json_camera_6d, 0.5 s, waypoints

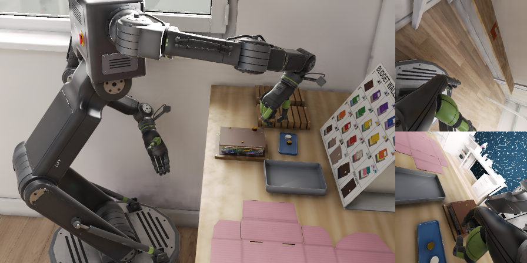R 246 -21 1557, -4 86 51, -82 27 -51, 12, tips 17 28 106, 17 66 108, 6 44 74, -10 40 66, -21 39 60. L -146 106 1794, 1 57 -82, -51 -70 -50, 96, tips 15 12 123, 21 -106 124, 4 -106 125, -13 -107 122, -28 -104 102. Base. Camera 1616, 3 -86 -51
{"right": {"position": [0.246, -0.021, 1.557], "rotation": [0.575, 0.439, -0.691, -0.818, 0.268, -0.510], "gripper": 0.012, "thumb": [0.017, 0.028, 0.106], "index": [0.017, 0.066, 0.108], "middle": [0.006, 0.044, 0.074], "ring": [-0.010, 0.040, 0.066], "little": [-0.021, 0.039, 0.060]}, "left": {"position": [-0.146, 0.106, 1.794], "rotation": [0.860, -0.423, -0.284, -0.509, -0.701, -0.499], "gripper": 0.096, "thumb": [0.015, 0.012, 0.123], "index": [0.021, -0.106, 0.124], "middle": [0.004, -0.106, 0.125], "ring": [-0.013, -0.107, 0.122], "little": [-0.028, -0.104, 0.102]}, "base": [0.000, 0.000, 0.000]}

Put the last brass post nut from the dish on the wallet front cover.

{"right": {"position": [0.274, -0.008, 1.560], "rotation": [0.976, 0.140, -0.166, -0.214, 0.492, -0.844], "gripper": 0.012, "thumb": [0.017, 0.027, 0.106], "index": [0.017, 0.066, 0.108], "middle": [0.006, 0.044, 0.074], "ring": [-0.010, 0.040, 0.066], "little": [-0.021, 0.039, 0.060]}, "left": {"position": [-0.146, 0.106, 1.794], "rotation": [0.860, -0.424, -0.284, -0.510, -0.700, -0.499], "gripper": 0.096, "thumb": [0.015, 0.012, 0.123], "index": [0.021, -0.106, 0.124], "middle": [0.004, -0.106, 0.125], "ring": [-0.013, -0.107, 0.122], "little": [-0.028, -0.104, 0.102]}, "base": [0.000, 0.000, 0.000]}
